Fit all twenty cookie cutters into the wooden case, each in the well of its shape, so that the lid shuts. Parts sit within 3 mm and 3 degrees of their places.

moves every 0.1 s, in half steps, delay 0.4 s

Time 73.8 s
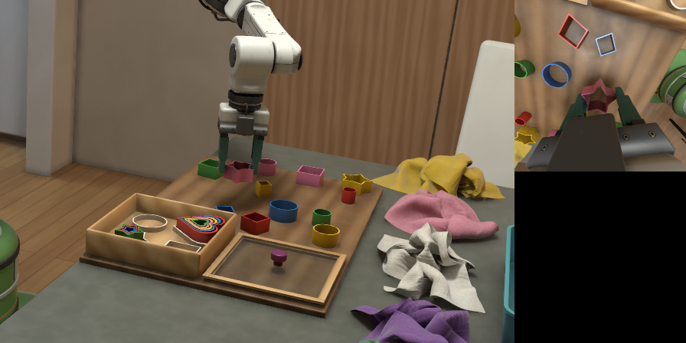C519 R501638654500600500401500486055e491563732

R425500395500490500500e504526386
R427500395498488500500e496524385
R427498395498488500500
R430498402500490500500
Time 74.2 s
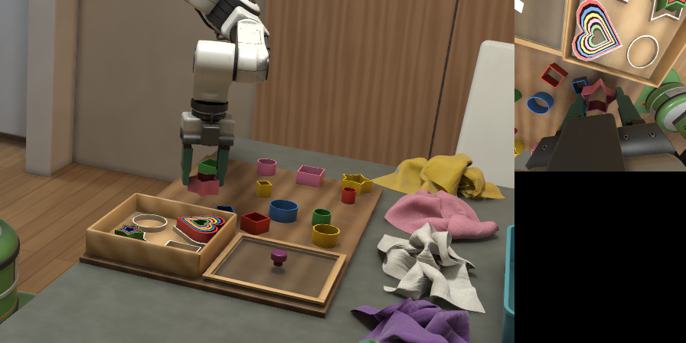C519 R485638631500600500403500477055e494570710

R435500412500492500500
R453502436498494500500
R471502459498496500500
R488506481
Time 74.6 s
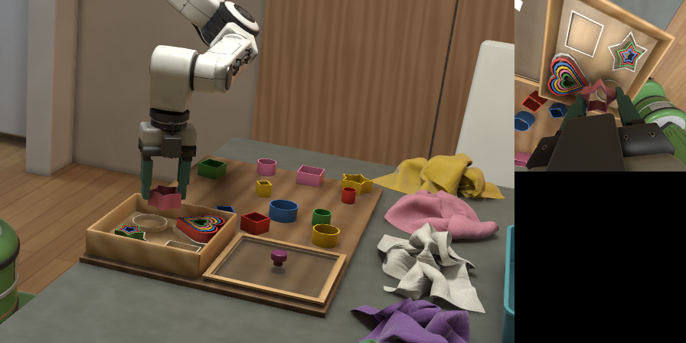C519 R469638608500600500405500469055e492575685

R497510494
R502510500
R502508502
hold
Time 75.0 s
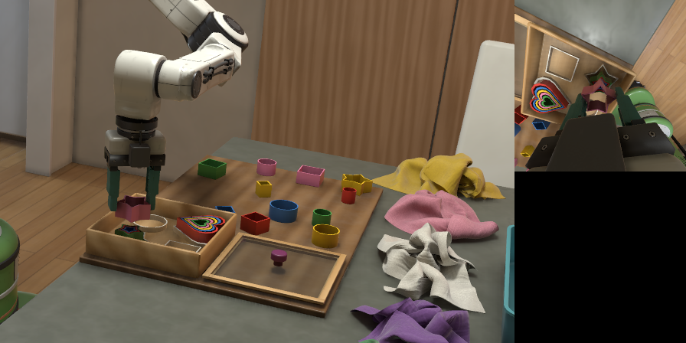C519 R460639596500600500406500465055e488577674

R500502500
hold
hold
hold
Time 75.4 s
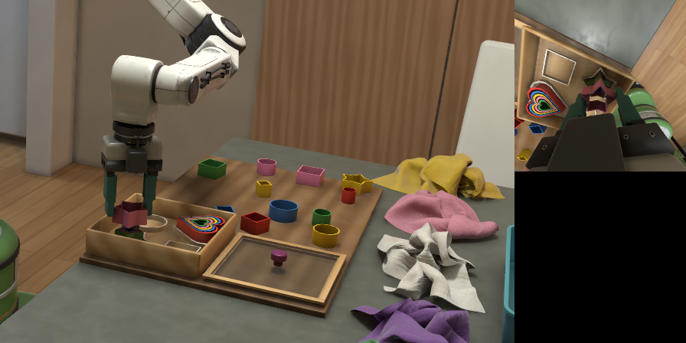C519 R460641596500600500406500465055e487578674

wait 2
R500506502
R500514502
R500520502e498502500
R500524500
R500530500
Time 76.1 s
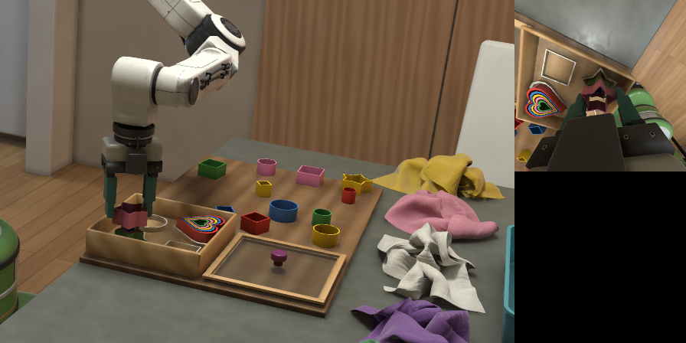C519 R460641596500600500406500466055e487578674

R498534500
R498526500
R500516500500498500506
R500508500
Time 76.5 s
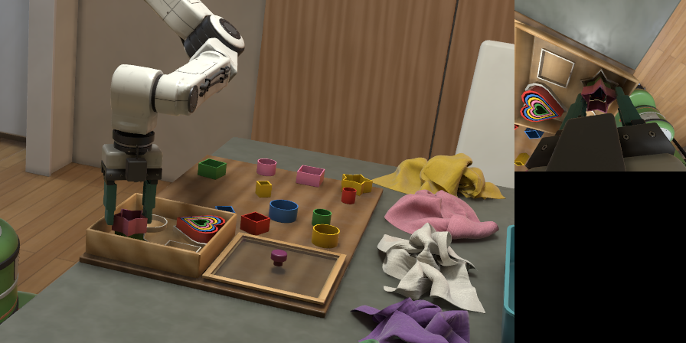C519 R460646596500600500406500465055e486579674

hold
hold
hold
hold
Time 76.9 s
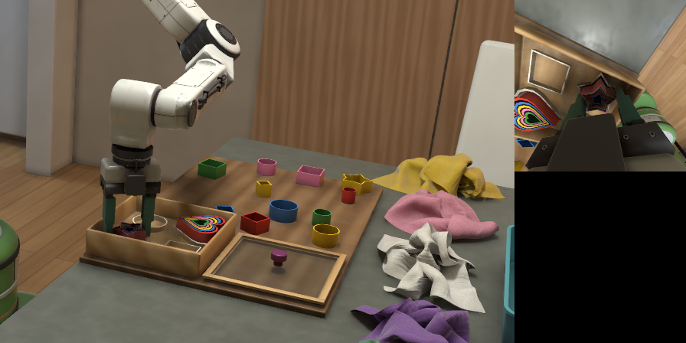C519 R460651596500600500406500465055e485581674

R500480500
R500464500
R505456506500502500500
R517458516500502500511
R539472536500504500500e525480538
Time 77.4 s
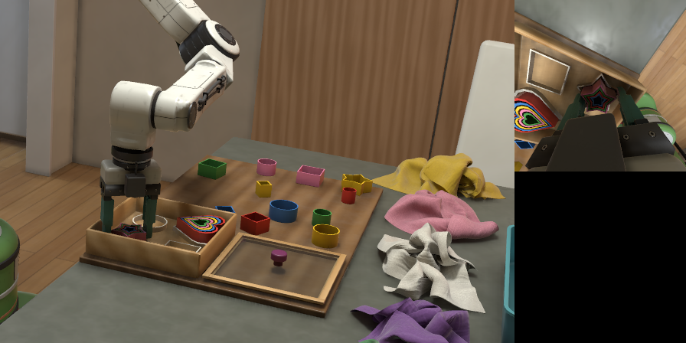C519 R460651596500600500406500465061e485581674

R559488557500506500500e528480565
R580498577500508500500e526480589
R589500588500510500500
R592498592502512500500
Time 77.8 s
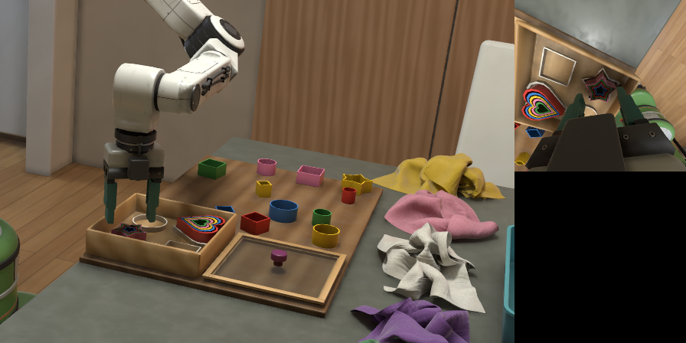C519 R463642598500600500406500466061e489577679

R592498592502512500500
R594500591500510500500e508470591
R594500591500510500500e504466587
R594498591500510500500
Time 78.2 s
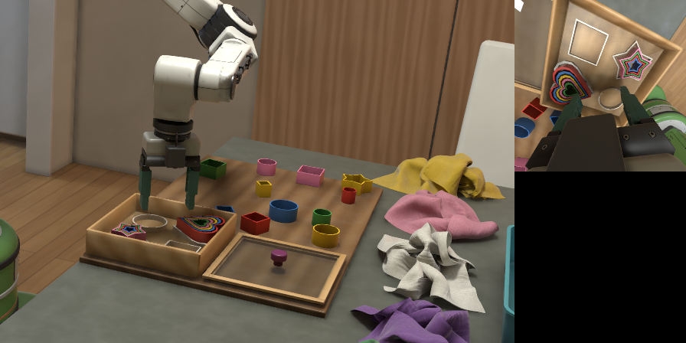C519 R480641616500600499404500472072e494573700

R592498590500510500500
R592500592502510500500
R592500592502512500500e493472556
R594498593500512498500e494470550
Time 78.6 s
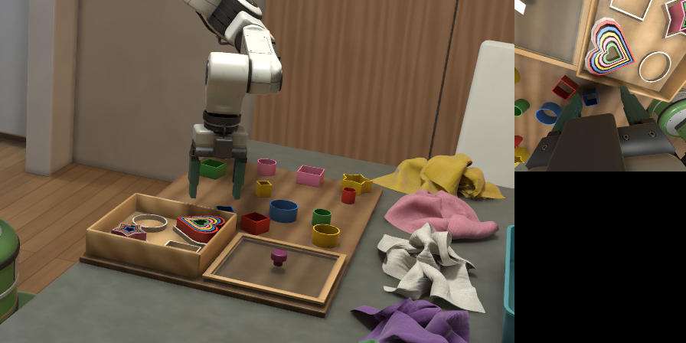C519 R500641635500600500402500480072e494567719

R594498591500510498500e492476541
R594498591500510500500e493482532
R592500590500510500500e496484522
R594498591500510498500e501482514
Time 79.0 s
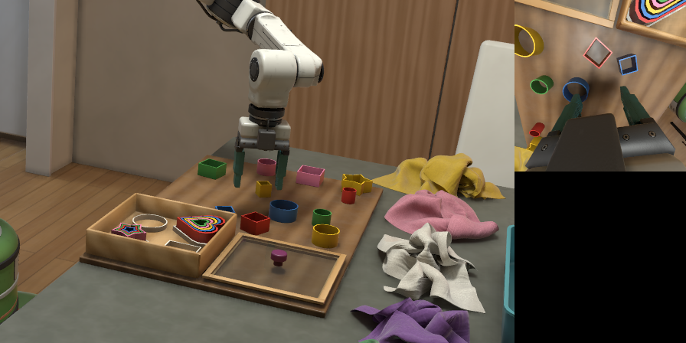C519 R521641655500600500401500488072e492561731

R592500590500512498500
R592500590500512500500
R592498590500510500500
R587504586500510498500
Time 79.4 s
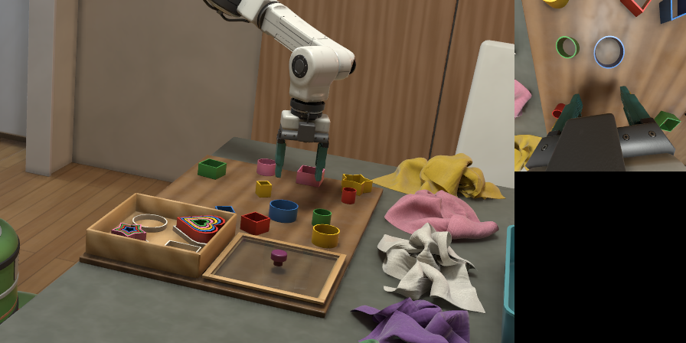C519 R541641675500600500400500496072e492557736

R580510577500510498500
R557514555
R535518531502504498500
R517516514
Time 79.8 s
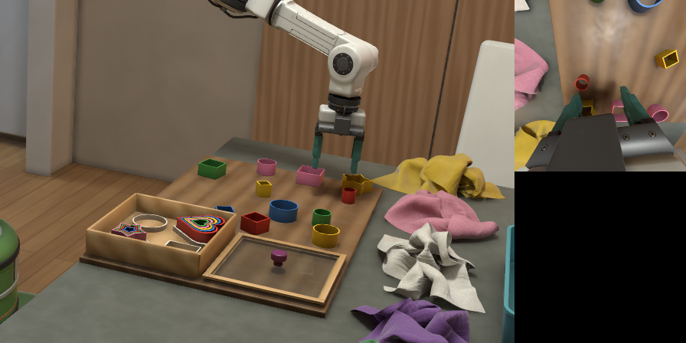C519 R561641695500600500400500504072e494556733

R506512503
hold
hold
hold
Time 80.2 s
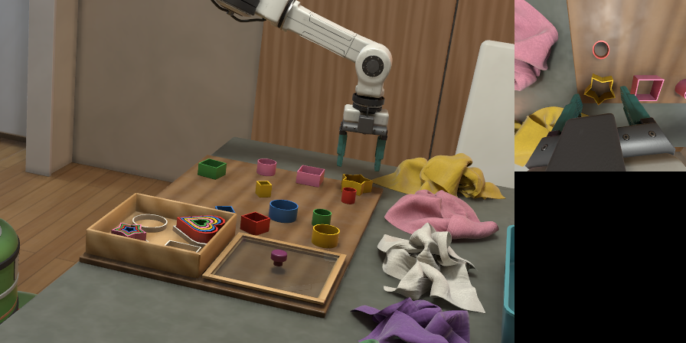C519 R572644706500600500400500508072e497557724

hold
R500510502
R500524504
R498534502
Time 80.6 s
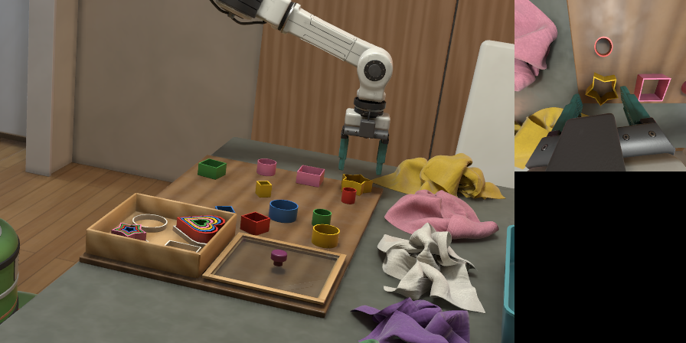C519 R573646706500600500400500508072e497558723

R498538498500500502489
R500528498
R500512500
R500502502
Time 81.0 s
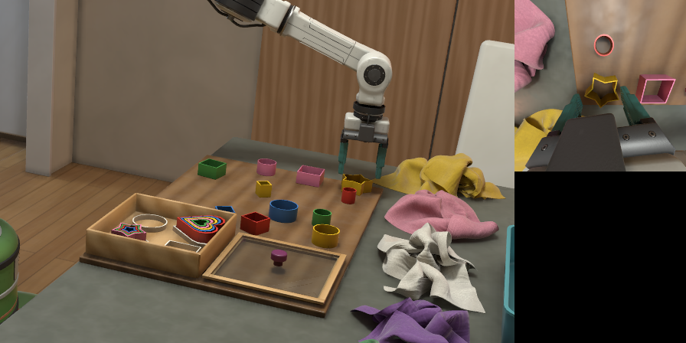C519 R573650706500600500400500508072e497560720

hold
hold
hold
hold
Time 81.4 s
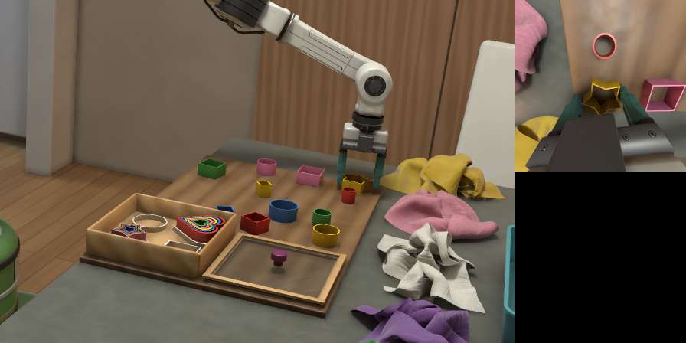C519 R573654706500600500400500508065e498561715

hold
R500482500
R498462500
R496438498e495466560
R491426491
R470440473500502500500
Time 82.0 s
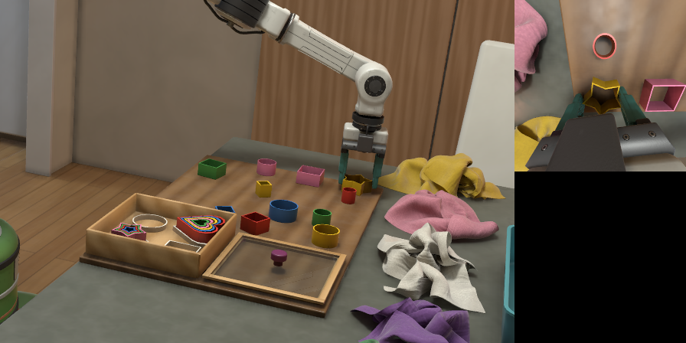C519 R573653706500600500400500508064e498561716

R450466451
R428488429500504500500
R413496414498504502500e483502533
R406500405498506502500
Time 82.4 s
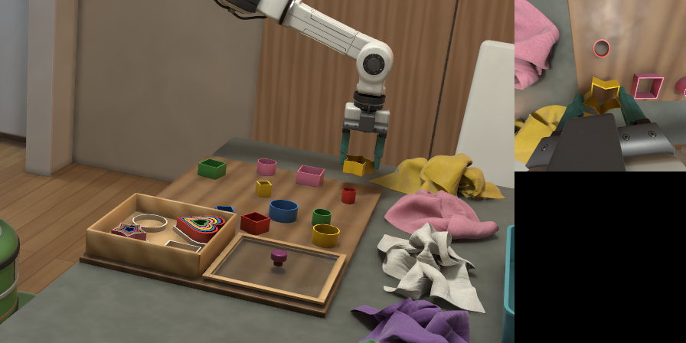C519 R570639703500600500400500509064e496554730

R404500405
R404500405500504500500
R404500405500506500500e505506484
R406500403500506502500e510506475
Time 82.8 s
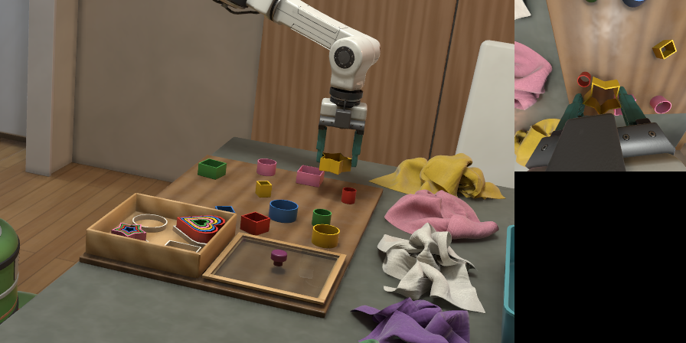C519 R552638686500600500401500512064e492554738

R406500405500504502500e513512465
R406500405500504502500e514514459
R406498407500504500500
R406500407500504500500
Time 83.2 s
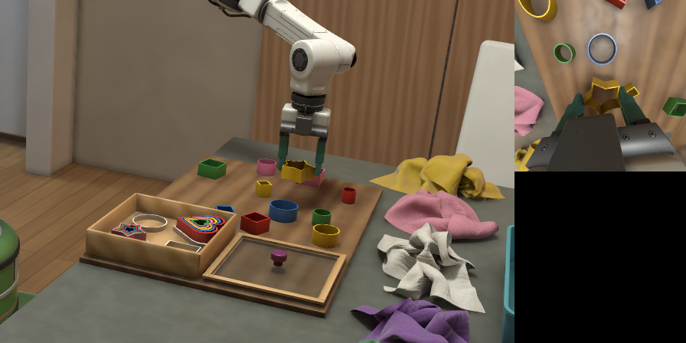C519 R532638666501600500401501515064e493556735

R406500407500506502500
R406498407500506502500
R404500407500504500500e511518417
R406500405498504500500e508518408
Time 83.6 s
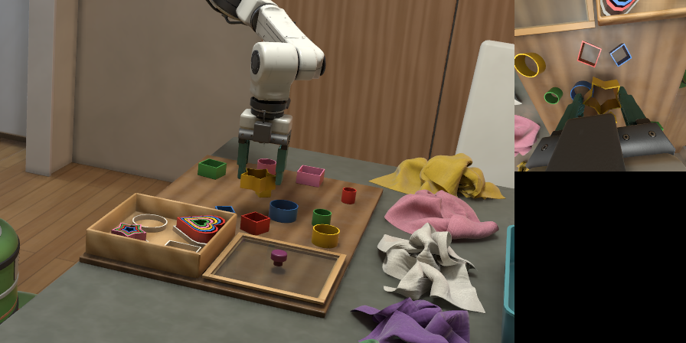C519 R511638645501600500402501518064e496560724

R406500407500504500500e503520402
R406498407500504500500e495522397
R406500407500506500500e487520394
R411500412e481516398
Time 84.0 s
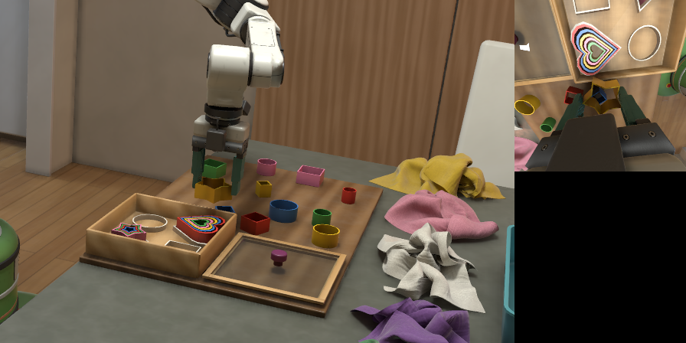C519 R491638625500600500402500522064e498565706

R420500423498504500500e478512406
R441500443
R463502465
R483506482
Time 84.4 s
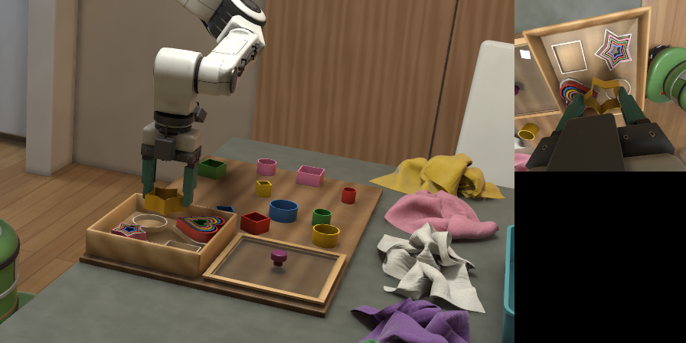C519 R471638605500600501403500525064e495569683

R496510496
R500510500500502500500
R500508500
R500504500
